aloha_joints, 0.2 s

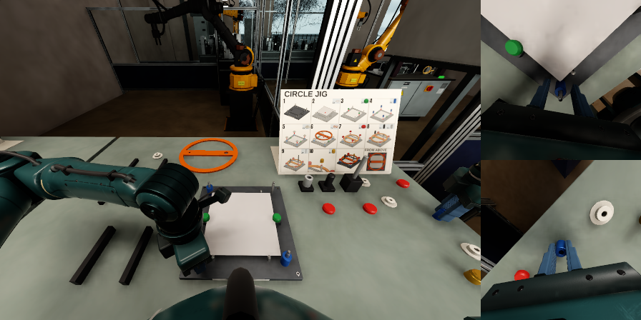R joints 118 89 -122 88 -90 87 -60, 376 -564 875, 0 -1 -100, -86 50 0, 18. L joints 82 35 -83 140 87 -96 44, 260 95 888, 0 0 -100, -87 -50 0, 41. Torso joints 322. Base. Head 0 38. Camera 116 0 1263, 79 0 -61, 0 -100 0
[1.435, 0.607, -1.452, 2.435, 1.526, -1.681, 0.773, 0.37, 2.066, 1.545, -2.124, 1.536, -1.563, 1.516, -1.056, 0.17, 0.322, 0.000, 0.000, 0.000, 0.002, 0.662]

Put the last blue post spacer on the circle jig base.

[1.465, 0.607, -1.415, 2.437, 1.584, -1.697, 0.778, 0.37, 2.086, 1.548, -2.093, 1.538, -1.566, 1.567, -1.055, 0.00, 0.322, 0.000, 0.000, 0.000, 0.002, 0.662]
